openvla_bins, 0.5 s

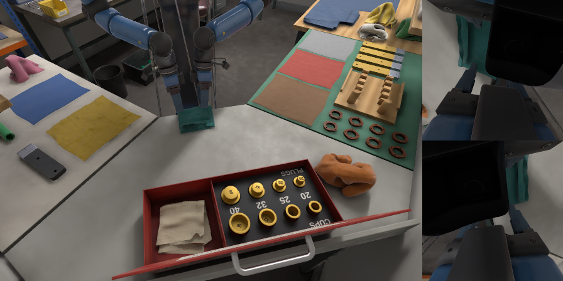R -126 -141 874, 18 79 58, 19 55 -81, 68. L -33 -157 883, -4 83 55, -19 -55 81, 68. Base. Camera 625, -2 -64 -77

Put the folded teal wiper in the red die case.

126 135 144 117 129 127 185 128 135 144 118 131 125 184 128 128 128
